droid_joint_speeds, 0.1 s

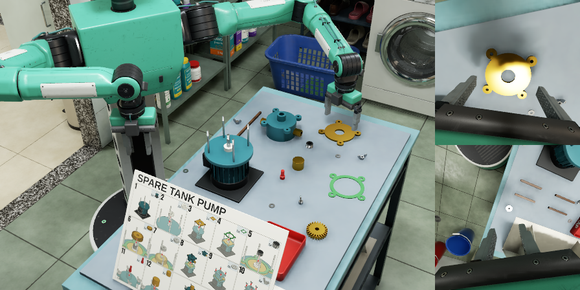R joints 112 32 -99 105 -72 88 -87, 539 -102 259, 0 0 -100, 38 93 0, 42. L joints 119 96 -126 104 85 -83 -65, 421 612 73, 0 0 -100, 96 27 0, 110. Torso joints 629. Base. Camera 1651 -279 1123, -74 27 -61, 37 93 -4

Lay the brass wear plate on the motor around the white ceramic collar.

[0.00, 0.00, 0.00, 0.00, 0.00, 0.00, 0.00, 0.62, -0.22, -0.10, -0.14, -0.09, -0.01, 0.37, 0.01, 0.00, 0.000, 0.000, 0.000, 0.00]
